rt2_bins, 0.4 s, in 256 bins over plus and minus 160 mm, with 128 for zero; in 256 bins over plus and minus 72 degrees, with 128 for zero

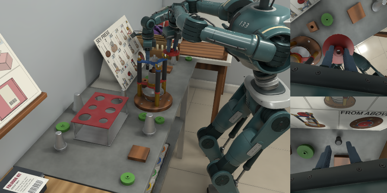R 480 -365 68, -1 0 -100, -10 -100 0, 39. L 374 -187 202, 7 -16 -98, -91 -42 0, 25. Base. Camera 598 1271 828, -5 -85 -53, -100 6 1

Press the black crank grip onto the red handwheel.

0 128 128 128 128 128 128 164 146 158 183 128 128 162 219 128 128 128
